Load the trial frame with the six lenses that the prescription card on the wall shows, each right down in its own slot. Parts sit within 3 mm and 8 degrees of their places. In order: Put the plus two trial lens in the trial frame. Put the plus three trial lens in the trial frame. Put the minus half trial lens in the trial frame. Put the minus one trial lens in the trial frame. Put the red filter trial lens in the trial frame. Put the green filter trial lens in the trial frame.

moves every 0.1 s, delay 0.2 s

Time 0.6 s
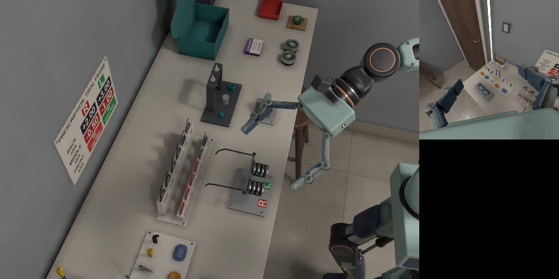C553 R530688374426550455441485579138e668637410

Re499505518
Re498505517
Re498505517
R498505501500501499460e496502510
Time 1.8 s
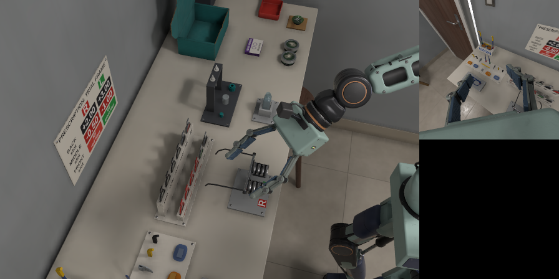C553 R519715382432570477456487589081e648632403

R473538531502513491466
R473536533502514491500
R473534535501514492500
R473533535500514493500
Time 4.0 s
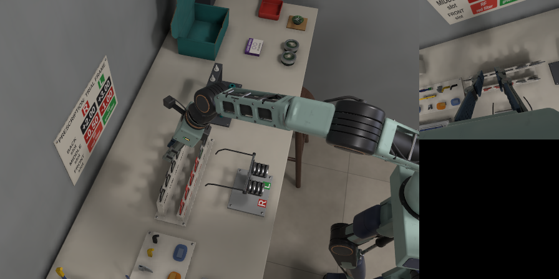C553 R475767435459591511525500597033e570670380

R507523505500501500500
R507529505
R505528503
R502522502
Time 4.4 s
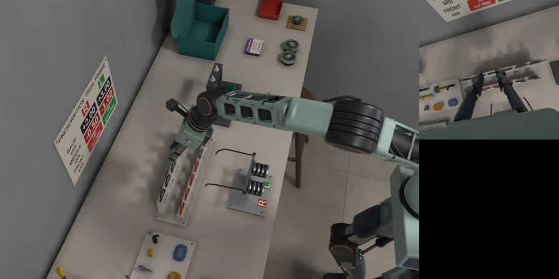C553 R477775436459591511525500597033e569672382

R500515500
R500510500
R500504500
hold
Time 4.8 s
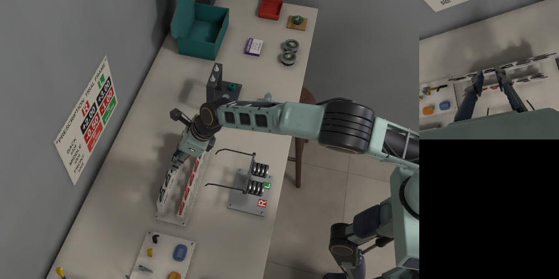C553 R478784437459591511525500597033e567674384

hold
R500500500499500500481
hold
hold
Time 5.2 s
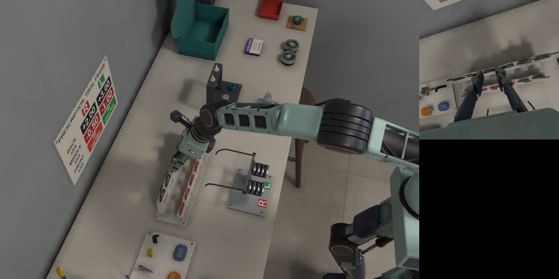C553 R478784437459591511526500597033e567674384

hold
R500500500500500500494
hold
R500496500
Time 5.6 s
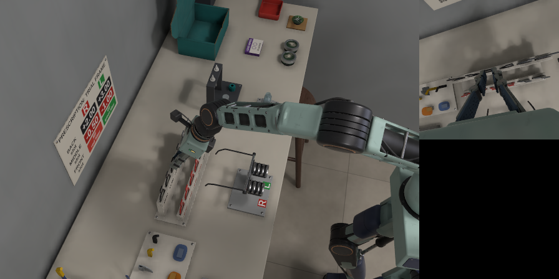C553 R478784437459591510526501597017e567674384

R500490500
R502479499
R506468498
R515465496
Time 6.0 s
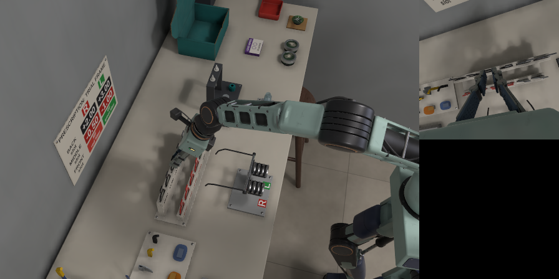C553 R478780437459591510526501597017e568672383

R527470492500500499500
R538480488
R546488486
R550494485
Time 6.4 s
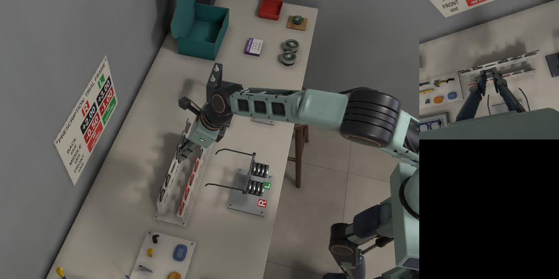C553 R489767434459591511526500597017e579660380

R551499484
R552501484
R552502484
R551502484
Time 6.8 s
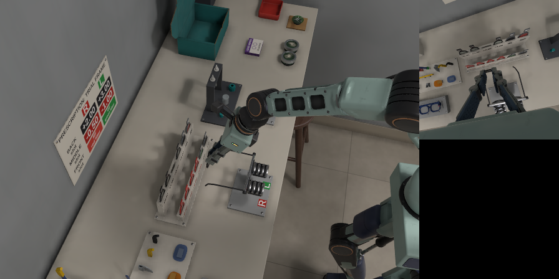C553 R511765427459590511525500597017e595646379

R549502485
R543507487
R533516490
R520523494
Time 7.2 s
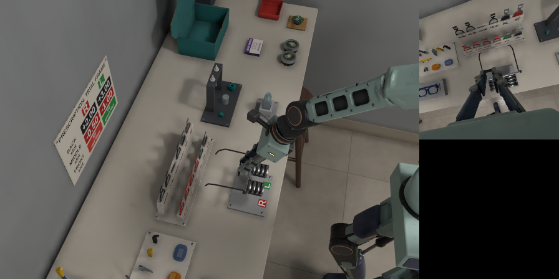C553 R532766421459591511525500597017e612638382

R508525498
R502521500
R501515500
R501508500
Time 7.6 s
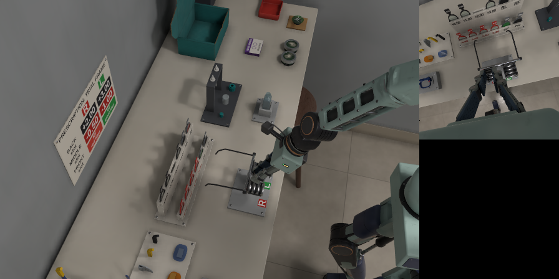C553 R537775419460591511526500597017e610638387

hold
hold
hold
R500501500
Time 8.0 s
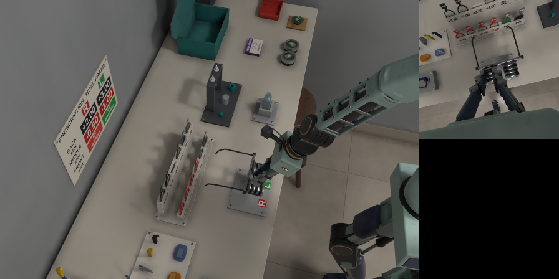C553 R538778419460591510525500597017e607639391

R500504500
R500506500
R500506500
R500505500
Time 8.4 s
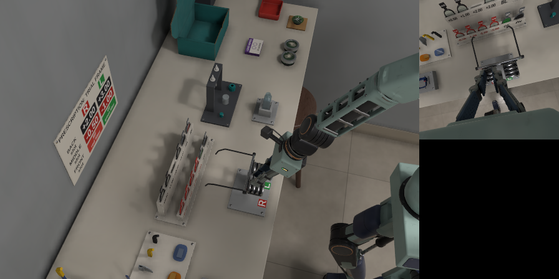C553 R538779419460591510525500597017e606639391

R500505500
R500506500
R500506500
R500505500
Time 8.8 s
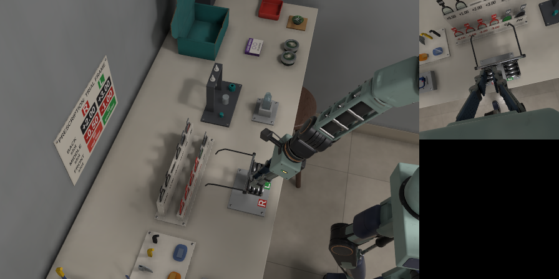C553 R538782419460591510525500597017e603641390

R500505500
R500506500
R500506500
R500506500
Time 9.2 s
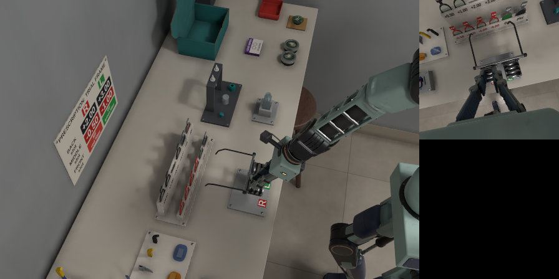C553 R538784419460591510525500597017e601642388

hold
R500500500
hold
R500501500500500500500
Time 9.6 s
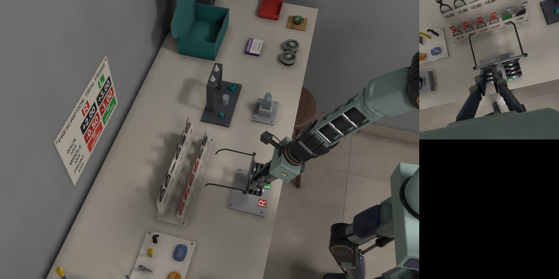C553 R538784419460591511525500597017e600643387

hold
hold
hold
R500500500500500500516
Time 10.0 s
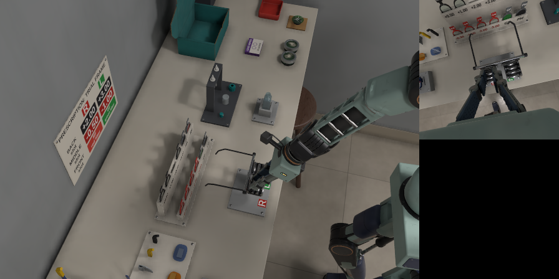C553 R538784419459591511525500597017e600643386

hold
hold
hold
hold
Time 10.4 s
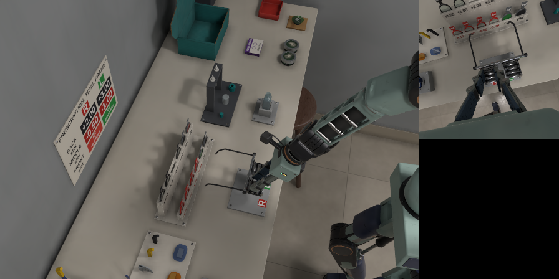C553 R538784419459591511525500597033e600643386

hold
R500496500
R501489500
R499484501
R494484504
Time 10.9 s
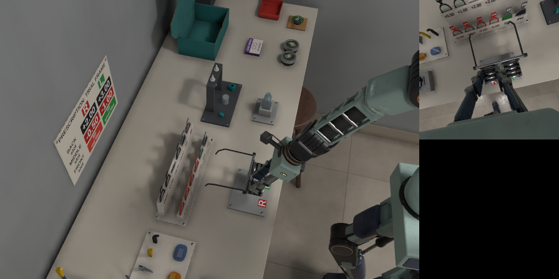C553 R538783419460591511525500597033e603641388

R490486506
R491487505
R488488506
R474491515
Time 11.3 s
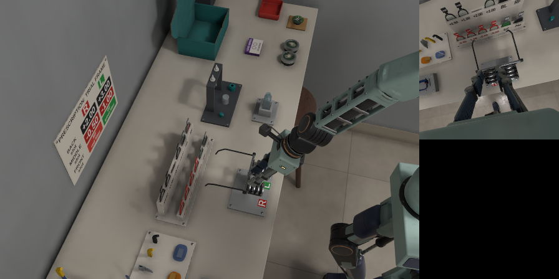C553 R535776421459591511525500597033e607639390

R460496523
R452499527
R452499527
R452498527
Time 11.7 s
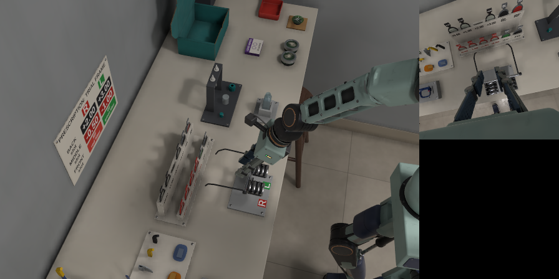C553 R522773428460591511525500597033e596645385

R452499526
R452500527
R452502527500501501500
R455508525
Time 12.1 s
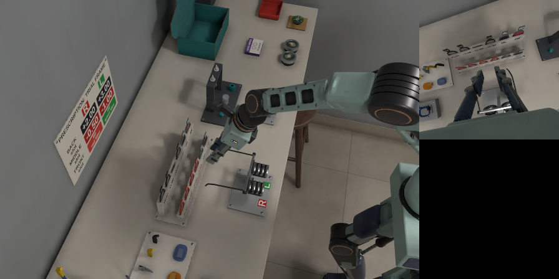C553 R504773438460591511525500597033e584654386

R462515521
R475521513
R488522506
R496517502
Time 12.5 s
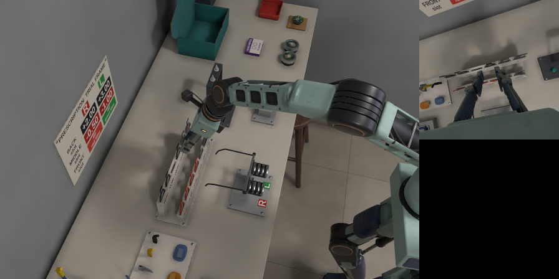C553 R483778449461591511526500596033e568671392

R499510501
R500505500
hold
hold
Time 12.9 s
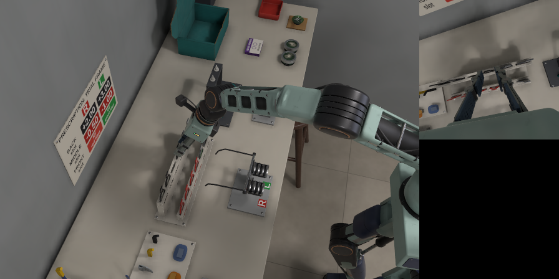C553 R482784450460591511526500596033e567674393

hold
R500499499
R500499498
hold
hold
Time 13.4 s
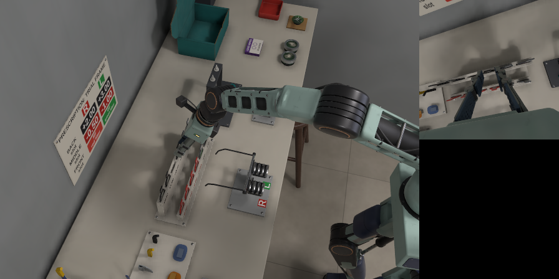C553 R481784450459591511526500596033e567674393

hold
R500500500500499500481
hold
R500500500500500500500
hold
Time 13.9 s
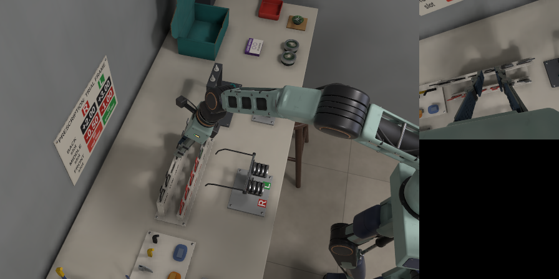C553 R481784450459591510526500597025e567673393

R500500500500500500494
hold
R500496500
R500490500
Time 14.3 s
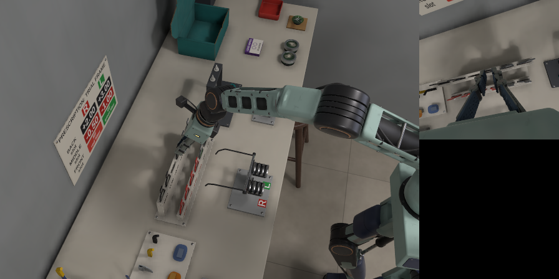C553 R481784450459591511526500597017e567673393

R503479499
R506468498
R516465496
R528469493
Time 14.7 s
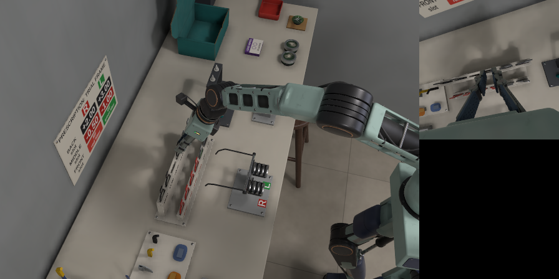C553 R482777449459591510526500597017e570669392

R539478491
R547487489
R551495488
R553499487
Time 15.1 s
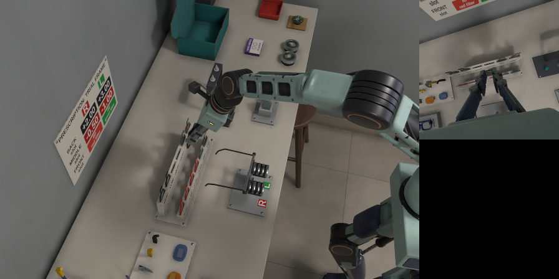C553 R495765446459590511526500597017e583654388

R553501487
R552501487
R551502487
R551502487
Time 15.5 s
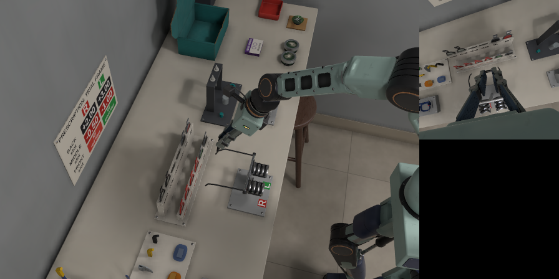C553 R518764441458590511526500597017e600643389

R544508489
R532517492
R518524496
R508527499
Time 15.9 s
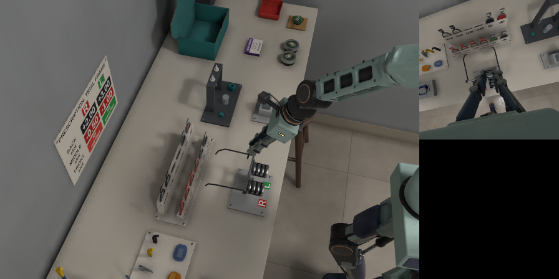C553 R539766436459590511525500597017e613637392

R503523500
R501515500
R500508500
hold
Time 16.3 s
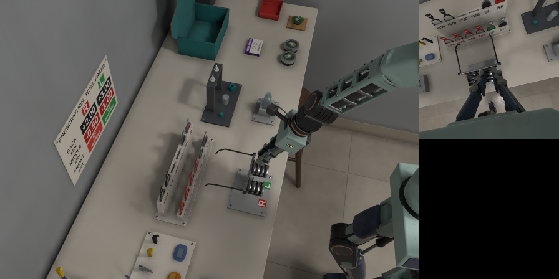C553 R542776435460591511526500597017e607639397

hold
hold
hold
hold
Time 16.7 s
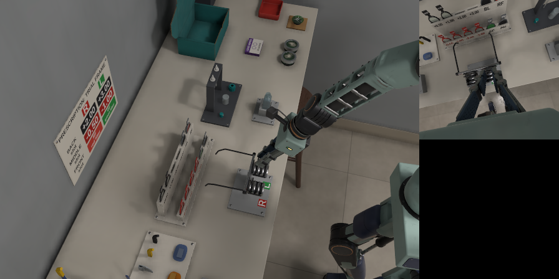C553 R542778435460591511526500597017e606639398

R500501500
R500503500
R499505499
R499506499
R500506500
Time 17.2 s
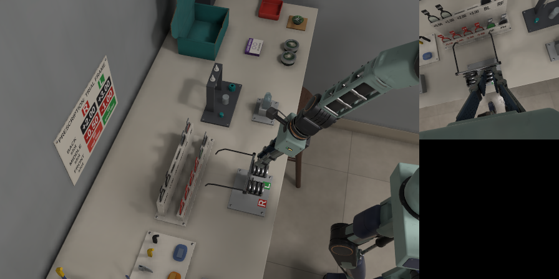C553 R542779435460591510526500597017e605640398

R500506500
R500505500
R500505500
R500506500
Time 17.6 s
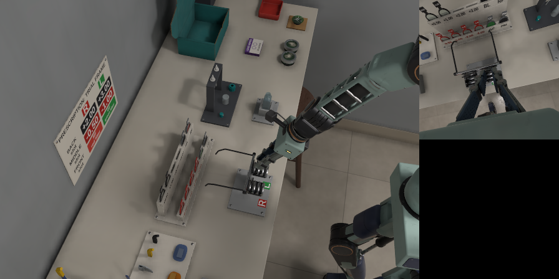C553 R542781435460591510526500597017e603641398

R500506500
R500504500
hold
hold
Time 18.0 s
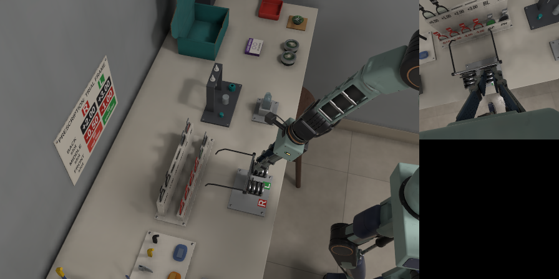C553 R542784435459591511526500597017e600642398

R500502500500500500516
hold
hold
hold
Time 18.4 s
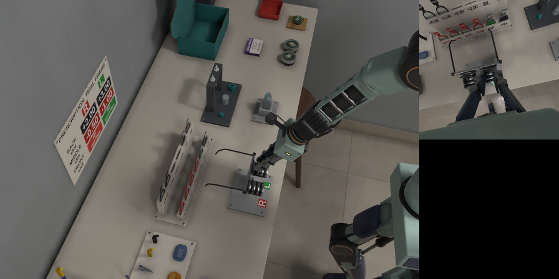C553 R542784435459591511526500597028e600643397

R500498500
R500492499
R499484499
R492477496e519490495
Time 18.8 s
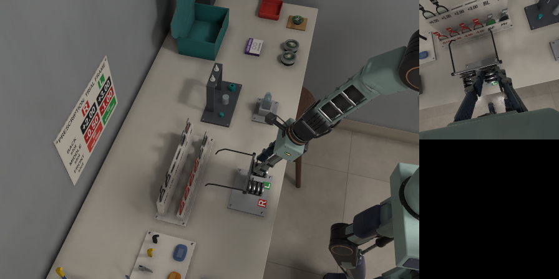C553 R542783435459591511526500597033e601642398

R483475492e512493484
R469482485500500499500e496501476
R458492480
R452498478
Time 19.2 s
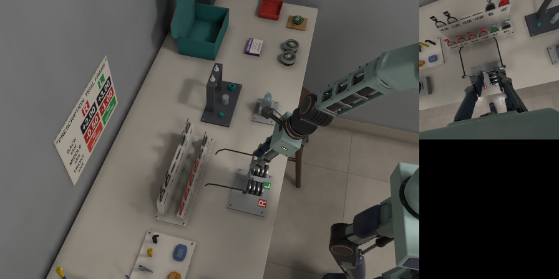C553 R534773431459591511525500597033e606639392

R452499477500501499500
R451499477
R451500477499500500500e473524470
R450501477e473527472
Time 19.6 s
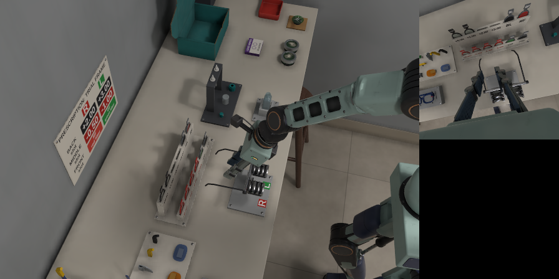C553 R513773422461592511526499597033e594647378

R452503477500500500500e474527477
R457512480e475528484
R464522484
R474535489
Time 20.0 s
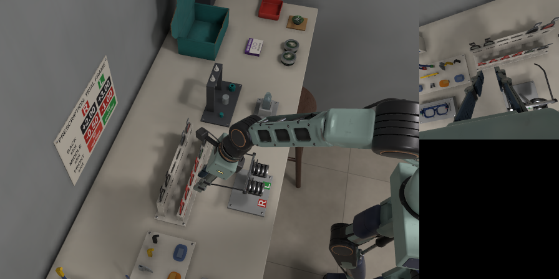C553 R495774413462592511526500597033e585657369

R485541493
R494538498
R499529500
R501519501
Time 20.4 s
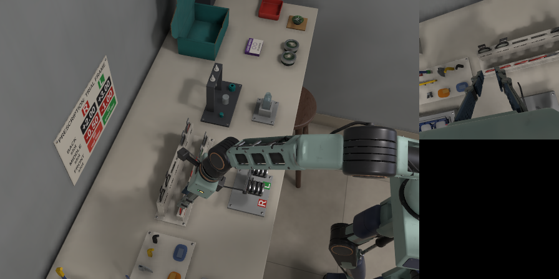C553 R485791408462592511526500597033e572672367

R501511501
R500505501
hold
hold
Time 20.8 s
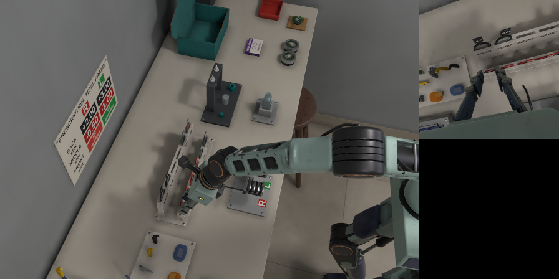C553 R485797408461592510526500597033e570674369

hold
R500500500500500500481
hold
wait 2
R500500500500500500494
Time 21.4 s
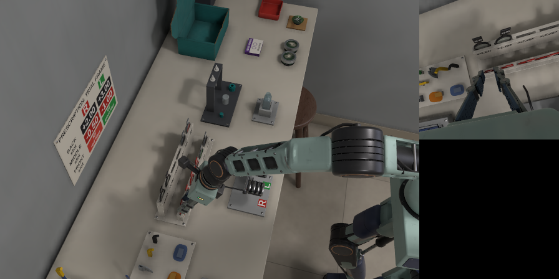C553 R485797408461592510526500597018e570674369

hold
R500496499
R501489499
R502476500
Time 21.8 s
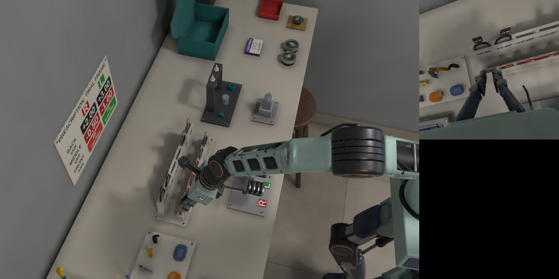C553 R485797408461592510526500597017e571673369

R503461501
R507452502
R515451503
R524457504
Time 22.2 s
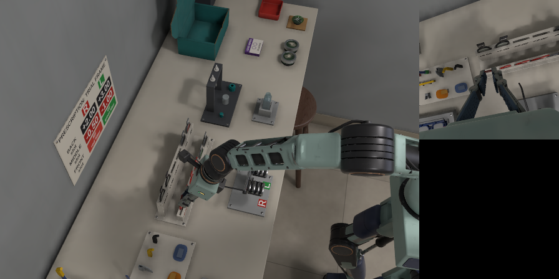C553 R486784408461591510526500597017e577666366

R531467506
R539478507
R547488508
R552495509
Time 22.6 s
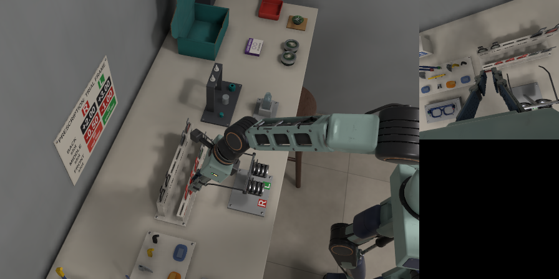C553 R498767410461591511526500597017e591652367

R555499510
R556501510
R555502510
R549507509
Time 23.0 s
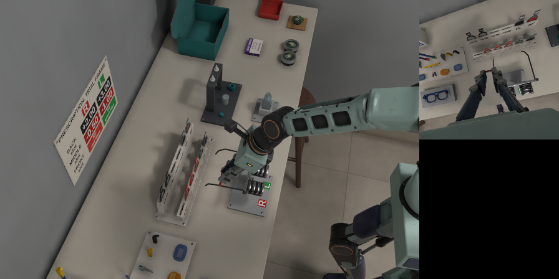C553 R520764414460591511526500597017e607641375

R538515506
R523523504
R510528503500500499500
R503525502
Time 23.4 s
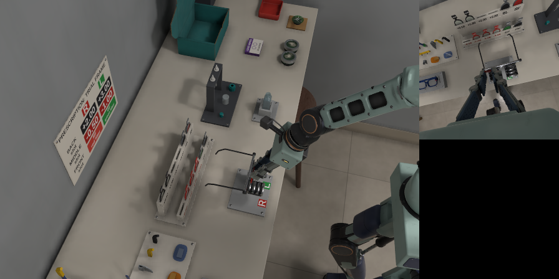C553 R539768418461591511526500597017e615636384

R500516501
R500508500
hold
hold
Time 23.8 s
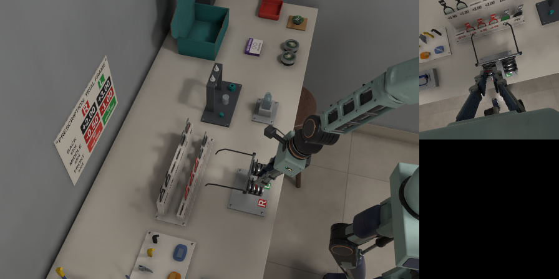C553 R540777418462592510526500597017e609638390

hold
R500501500
R501504500
R501505501
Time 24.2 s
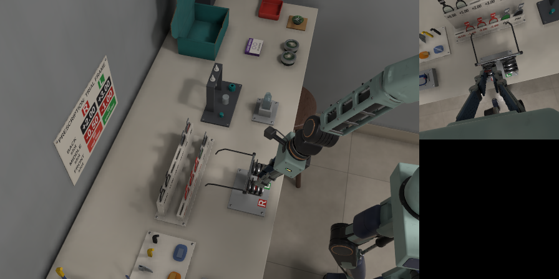C553 R541778418461592510526500597017e609638391

R500505501
R499506500
R499506500
R500506500
